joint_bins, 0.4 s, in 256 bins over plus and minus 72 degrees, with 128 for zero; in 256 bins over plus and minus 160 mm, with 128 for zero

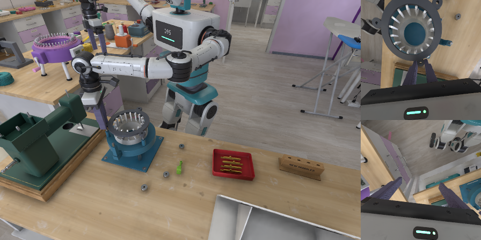R joints -16 126 25 114 -56 81 -146, 375 -333 302, 0 0 -100, 0 100 0, 128. L joints 90 17 -86 60 88 -93 8, 588 123 177, 0 0 -100, 57 82 0, 24. Torso joints 374. Base. Camera 744 759 685, -52 -57 -64, -75 66 2

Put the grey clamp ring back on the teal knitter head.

128 128 128 128 128 128 128 255 126 128 128 128 127 129 128 0 128 128 128 128
